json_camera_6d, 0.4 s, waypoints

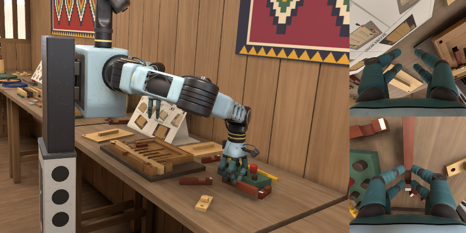R 198 211 1233, -6 97 22, -74 10 -66, 9, tips 19 -12 130, 19 14 130, -19 13 131, -19 -12 130. L -102 -8 1752, -7 97 21, 0 21 -98, 26, tips 19 21 131, 19 -21 131, -19 -20 131, -19 20 131. Base. Camera 1313, 6 -97 -22
{"right": {"position": [0.198, 0.211, 1.233], "rotation": [0.668, 0.201, -0.717, -0.742, 0.101, -0.663], "gripper": 0.009, "thumb": [0.019, -0.012, 0.130], "index": [0.019, 0.014, 0.130], "middle": [-0.019, 0.013, 0.131], "ring": [-0.019, -0.012, 0.130]}, "left": {"position": [-0.102, -0.008, 1.752], "rotation": [0.998, 0.066, 0.013, -0.002, 0.213, -0.977], "gripper": 0.026, "thumb": [0.019, 0.021, 0.131], "index": [0.019, -0.021, 0.131], "middle": [-0.019, -0.020, 0.131], "ring": [-0.019, 0.020, 0.131]}, "base": [0.000, 0.000, 0.000]}

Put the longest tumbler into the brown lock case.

{"right": {"position": [0.095, 0.144, 1.312], "rotation": [0.931, 0.131, -0.342, -0.362, 0.185, -0.914], "gripper": 0.000, "thumb": [0.019, 0.011, 0.117], "index": [0.019, -0.023, 0.105], "middle": [-0.019, -0.024, 0.105], "ring": [-0.019, 0.024, 0.105]}, "left": {"position": [-0.102, -0.008, 1.752], "rotation": [0.998, 0.066, 0.012, -0.002, 0.213, -0.977], "gripper": 0.026, "thumb": [0.019, 0.021, 0.131], "index": [0.019, -0.020, 0.131], "middle": [-0.019, -0.021, 0.131], "ring": [-0.019, 0.020, 0.131]}, "base": [0.000, 0.000, 0.000]}
